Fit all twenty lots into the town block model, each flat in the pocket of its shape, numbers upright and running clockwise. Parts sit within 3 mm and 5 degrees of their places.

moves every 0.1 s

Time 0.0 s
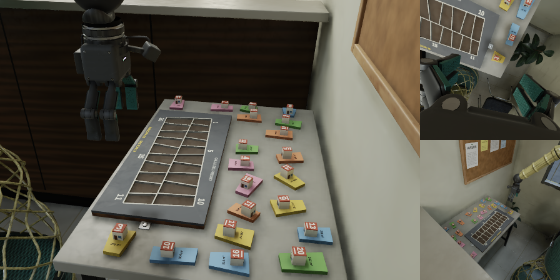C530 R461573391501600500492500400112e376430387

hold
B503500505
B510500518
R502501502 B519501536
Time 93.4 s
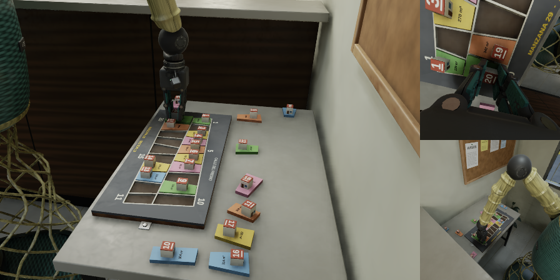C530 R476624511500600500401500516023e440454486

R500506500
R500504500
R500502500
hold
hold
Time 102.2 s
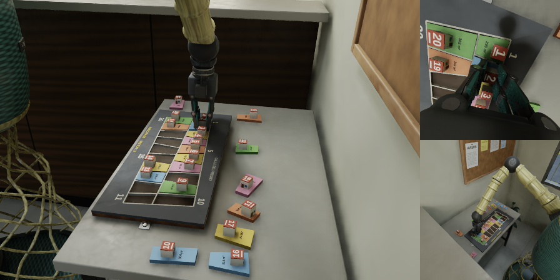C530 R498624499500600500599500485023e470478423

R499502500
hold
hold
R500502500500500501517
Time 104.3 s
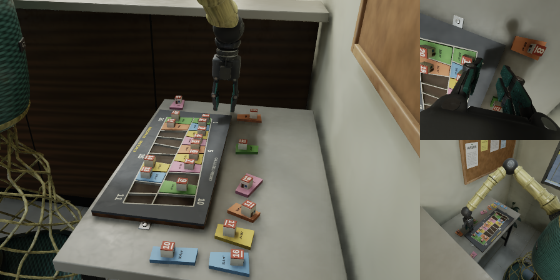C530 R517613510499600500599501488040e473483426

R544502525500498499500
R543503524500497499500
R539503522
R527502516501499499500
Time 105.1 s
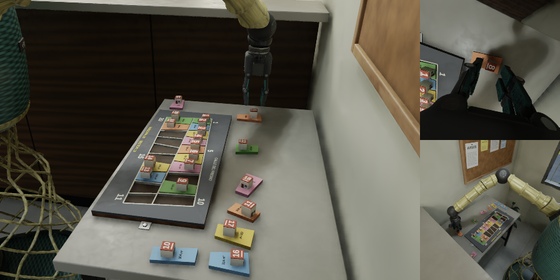C530 R540614523500600500600500492040e479496439

R500503502e501503500
R501507503e502506503
R500514503499501500500e503510505
R500519503
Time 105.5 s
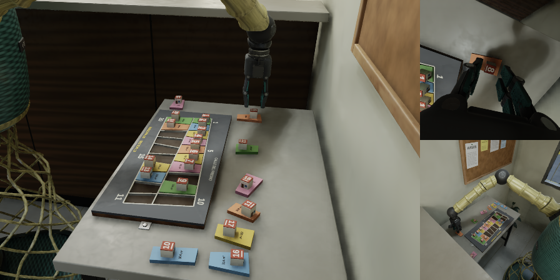C530 R540617523500600500600500492040e479499440

R500521502
R500520501
R499515500
R499508500
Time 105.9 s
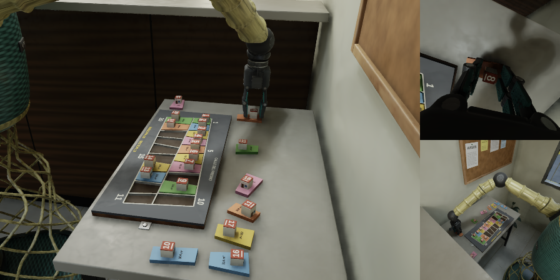C530 R540626524500600500600500491040e481504443

R499503500
hold
R500500500500500500460
hold
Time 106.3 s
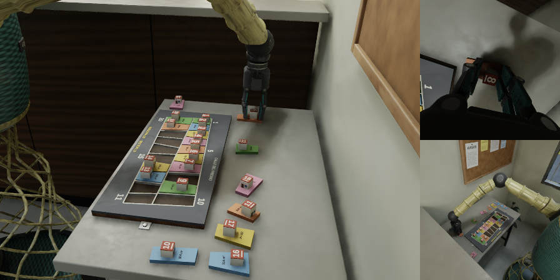C530 R540627524500600500600500491040e481504443

hold
hold
hold
hold
R500494500
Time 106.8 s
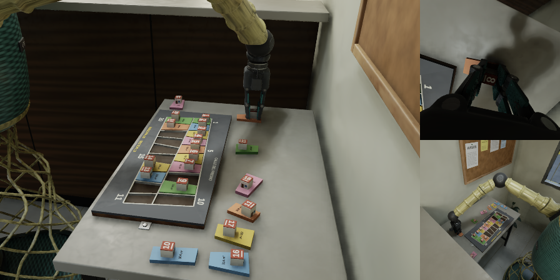C530 R540627524500600500600500491023e481504443

R499486499
R495476491
R489469481e492473475
R481473467500501500500e491472462
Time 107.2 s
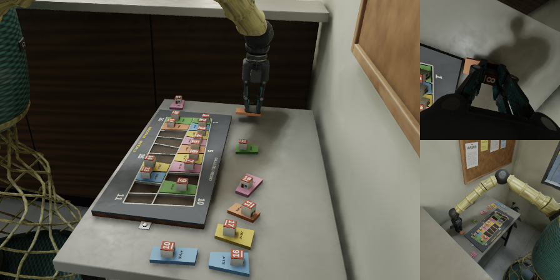C530 R538618520500600500600500491023e479496437

R475482455e488472455
R472492449500501501500
R471498447500501501500
R471500448500501501500
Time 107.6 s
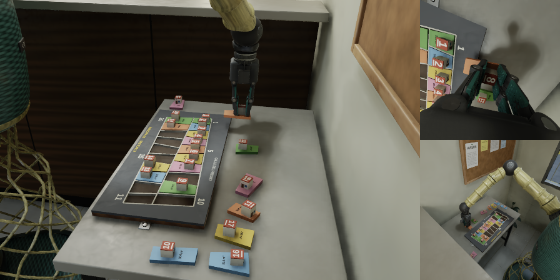C530 R526613498501600500599499489023e473485417

R471499448e484485455
R471499447499501501500e483487455
R471500447499502501500e481488456
R471500447
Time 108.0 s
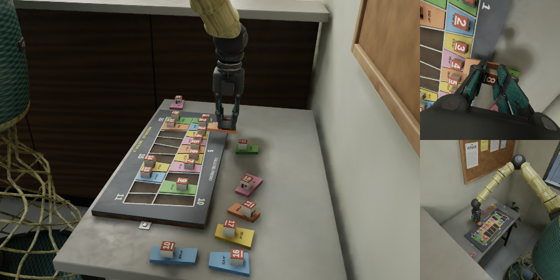C530 R516613478501600500599499488023e465478397

R471500447
R470500448500501501500e475492455
R470500447e473494454
R471500447499501500500e471496456
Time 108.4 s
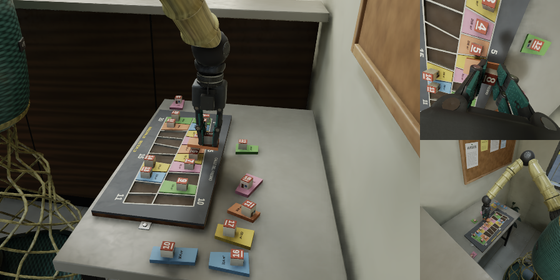C530 R501613452500600501599500486023e454474377

R472500449499501500500e469498457
R476502457499501501500e474500464
R482506467499501501500e481502474
R490514481e495505490
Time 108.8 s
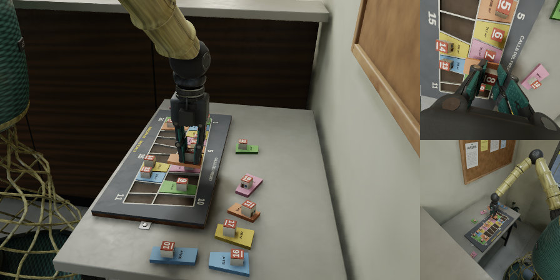C530 R491614433500600501599500485023e442474361

R496519493e506507501
R499516499e509506505
R500511500e506504504
Re503502501
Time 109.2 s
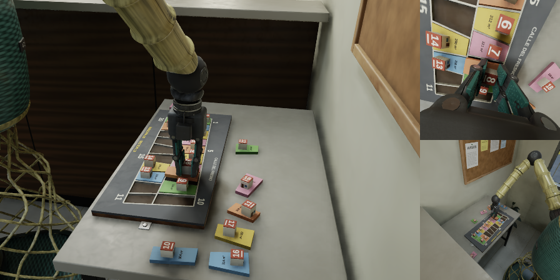C530 R490621431500600500599500485023e445477362

R499501500
hold
hold
hold
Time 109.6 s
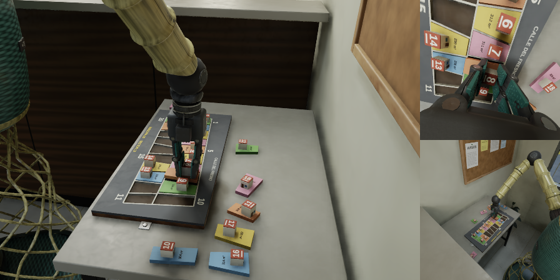C530 R490622431500600500599500485023e445477362

hold
R500501501
R500504501500501500500
R500506501
R500506501
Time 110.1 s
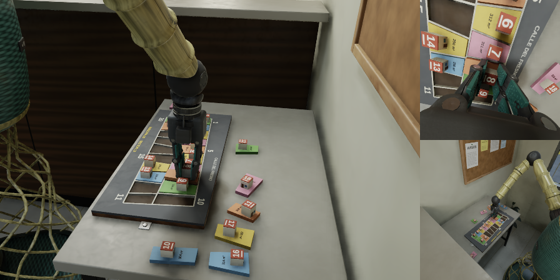C530 R490623431500600500599500484023e446478363

R500505500
R500504500
hold
hold
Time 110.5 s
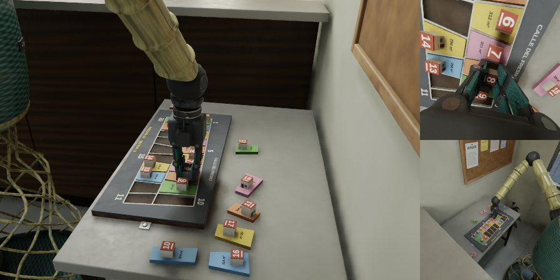C530 R490625431500600500599500484023e447478364

R500501501500500500517
hold
hold
hold
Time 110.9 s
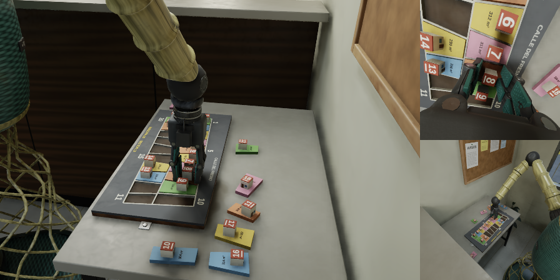C530 R490625432500600500599500484040e448479364

R499499500
hold
hold
hold
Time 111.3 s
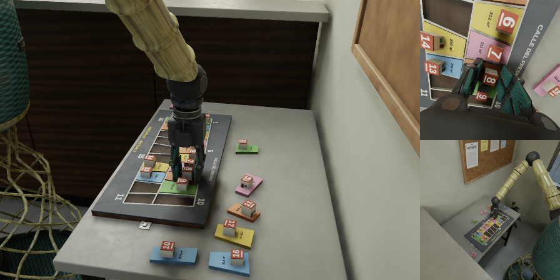C530 R490625431500600500599500484040e448478364

R500494500
R500486500
R500476500e486491491
R503471499500501500500e483491488
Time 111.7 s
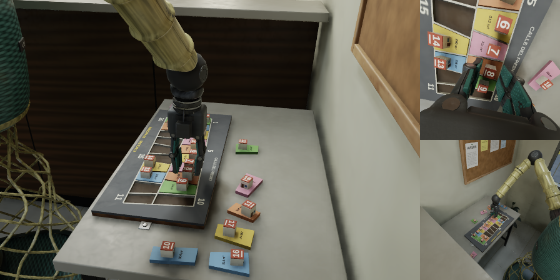C530 R490619431500600500599500484040e444476362

R511478491500505500500e486495489
R521489482500509500500e492501490
R532497473500513500500e496507490
R539500466499516500500e500511491
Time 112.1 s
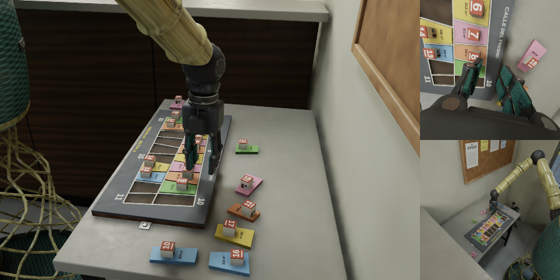C530 R501613422500600500595500468040e440476357

R541502464499517500500
R541502464500517500500
R540503466500517500500e505513496
R536503469499515499500e506512498
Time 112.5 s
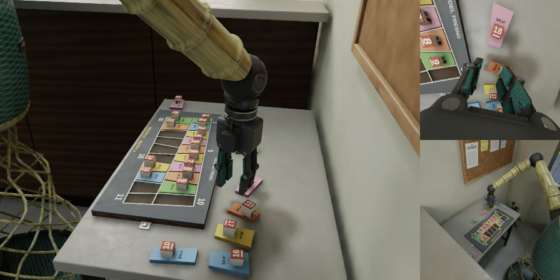C530 R520614406499600501583501445040e441482354

R525501478499511499500
R514500489499506499500
R506499496
hold
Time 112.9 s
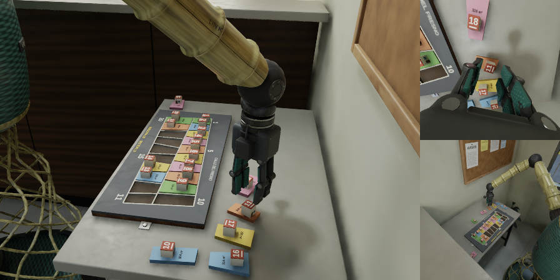C530 R525615401500600500579500438040e443484354

R499500501500500500500
hold
hold
R499502501500501500500
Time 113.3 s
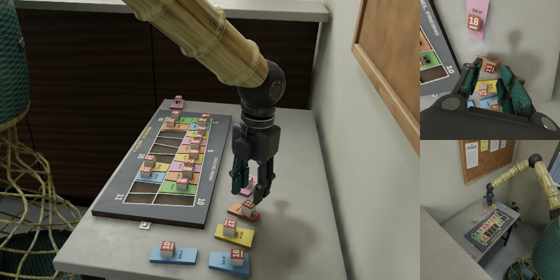C530 R525615402500600500579500438040e443484354

R499505501
R499512500500501500500
R499519500
R500522501
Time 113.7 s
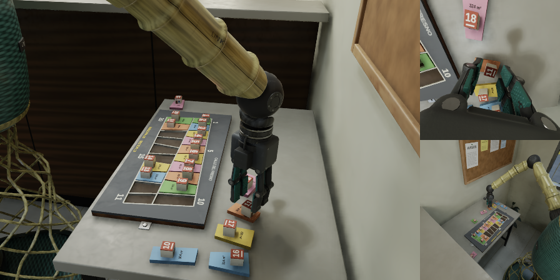C530 R525621402500600500578500437040e445486355

R500520501e508510503
R499513500e505509500
R499507500
R500502501500501499500
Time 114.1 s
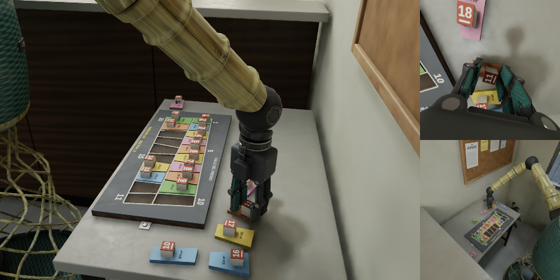C530 R525627402500600500578500437040e448490356

hold
hold
R499500500500500500460
hold
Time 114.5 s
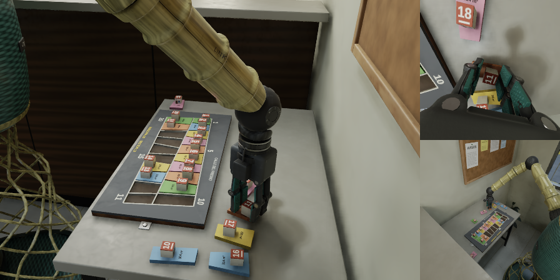C530 R525627402500600500577500437030e448489356

hold
hold
hold
hold
R500493501
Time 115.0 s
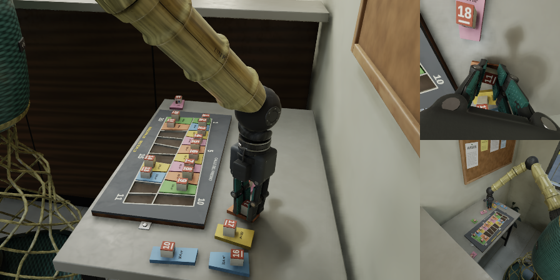C530 R525627402500600500577500437023e448489356

R499486501500501500500
R493476501500507500500
R486469502499516500500e484477497
R476473505499528500500
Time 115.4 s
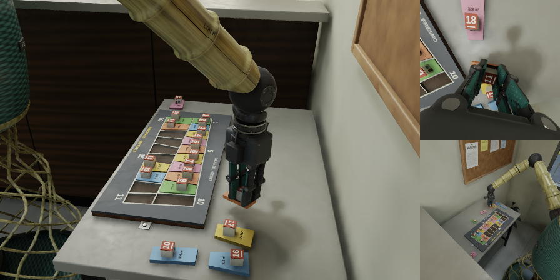C530 R521616402501600500565499424023e443483355

R467483506500538501500
R464492507500542501500e488467515
R463497507499544501500e492467521
R462499507499544501500
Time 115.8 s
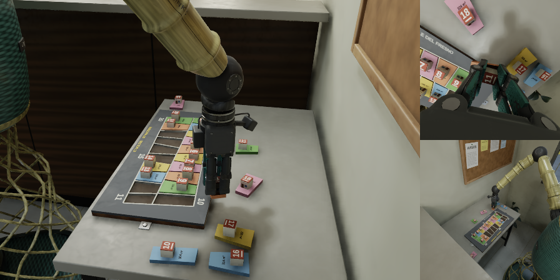C530 R505613405500600500506500400023e438468361

R463499507500544500500
R463499507500544500500e497467536
R462499506500544501500e498470539
R462499506500544501500e499471543
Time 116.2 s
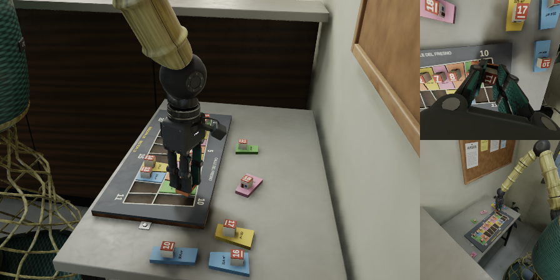C530 R488613407500600500442500419023e436453378

R463499506499544501500e500474545
R463499506499544501500e501478546
R463500506500544500500e501482543
R463502506500543500500e502487539
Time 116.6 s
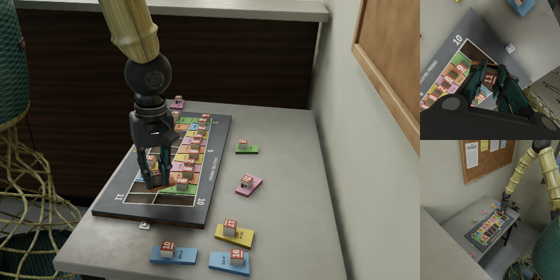C530 R474613409500600500406500465023e436443398

R465505505500541501500e505493534
R473513504500532501500e512503525
R482519503500521500500e518511516
R491517502500510500500e516512509
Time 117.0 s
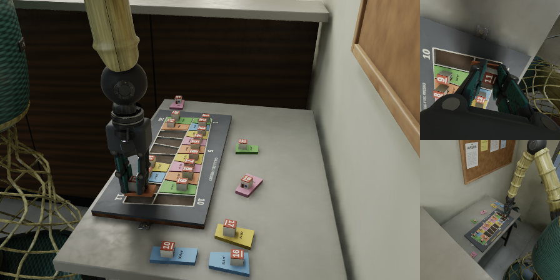C530 R461620411500600500401500515023e441443410

R497510501500503500500e510508503
R499504500e504504500
Re501501499
hold
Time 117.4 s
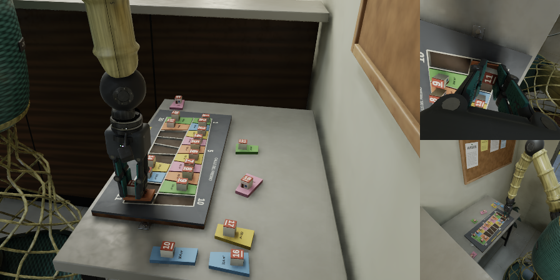C530 R461622411500600500401500516023e444446411

hold
R501502501
R501504502
R500506502
